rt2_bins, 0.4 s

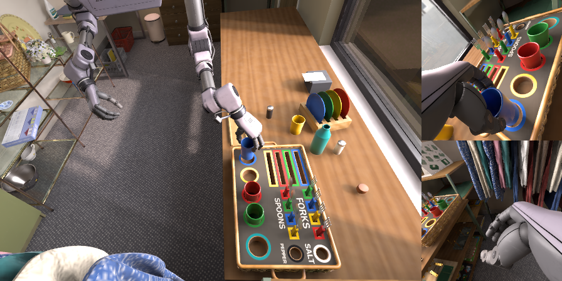R 177 -156 273, 9 72 -69, 96 -25 -14, 26, tips 15 26 125, 22 67 125, 5 67 125, -13 68 122, -33 68 109. L 393 346 159, 0 -1 -100, -72 -69 1, 51, tips 15 -12 124, 23 -77 125, 5 -79 125, -12 -42 56, -28 -40 51. Base. Camera 916 177 851, -64 3 -77, 16 98 -9

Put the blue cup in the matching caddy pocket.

0 128 128 128 128 128 128 186 128 128 128 128 128 128 128 128 128 128 128 128 128 128 128 129 128 116 138 127 128 160 128 128 128 128 128 128 128 128 128 128 128 128 128 128 128 128 128 128
